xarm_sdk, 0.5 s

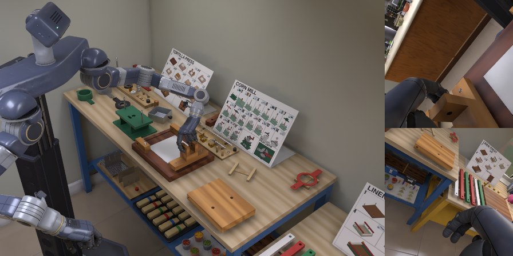R 391 -374 207, 0 0 -100, 71 71 0, 44, tips 15 17 124, 24 77 125, 6 77 126, -10 40 66, -21 39 59. L 444 350 126, 29 -16 -95, 47 89 -1, 60, tips 15 -11 124, 24 -87 125, 6 -87 126, -10 -43 56, -22 -42 51. Base. Camera 999 -996 1172, -31 78 -54, 92 38 1
right.set_servo_cartesian([391.1, -373.5, 207.3, 179.9, 0.3, 134.9])
right.set_gripper_position(393)
right.move_thumb(14.7, 17.3, 124.4)
right.move_index(23.6, 76.5, 125.1)
right.move_middle(5.8, 76.8, 125.8)
right.move_ring(-10.1, 40.5, 65.7)
right.move_little(-21.0, 38.8, 59.2)
left.set_servo_cartesian([443.8, 350.0, 125.8, -179.6, 19.0, 152.4])
left.set_gripper_position(535)
left.move_thumb(15.1, -11.4, 124.1)
left.move_index(23.8, -86.6, 125.3)
left.move_middle(6.3, -87.1, 125.8)
left.move_ring(-10.3, -43.0, 55.8)
left.move_little(-22.1, -41.9, 50.8)
base.move(0.0, 0.0, 0.0)

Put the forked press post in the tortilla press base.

right.set_servo_cartesian([391.0, -373.7, 207.3, 179.9, 0.3, 134.9])
right.move_thumb(14.6, 17.4, 124.4)
right.move_middle(5.8, 76.3, 125.8)
right.move_ring(-10.1, 40.4, 65.7)
right.move_little(-20.8, 38.9, 59.0)
left.set_servo_cartesian([443.3, 350.3, 116.8, -179.7, 19.0, 152.3])
left.set_gripper_position(406)
left.move_thumb(18.5, -52.4, 113.1)
left.move_index(21.7, -63.4, 122.6)
left.move_middle(5.6, -64.1, 121.6)
left.move_ring(-10.7, -42.5, 55.6)
left.move_little(-21.4, -41.0, 51.5)
base.move(-0.1, 0.0, 0.0)
